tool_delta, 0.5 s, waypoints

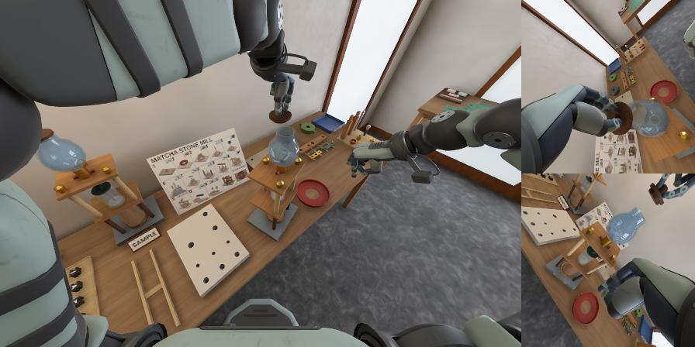R 257 360 312, 0 100 0, -79 0 62, 0, tips 17 37 68, 15 39 104, 5 36 63, -9 34 55. L 49 214 394, -1 100 0, -46 0 -89, 11, tips 12 -26 105, 20 -50 105, 5 -51 105, -8 -36 47. Base. Head 0 49. Camera 780, 0 75 66, 100 0 0

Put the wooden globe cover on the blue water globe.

R501501500500500500500t500500500i500501501m500500500r500500500 L518486523500501515489t499490497i499503500m500506497r500500500 B500500500
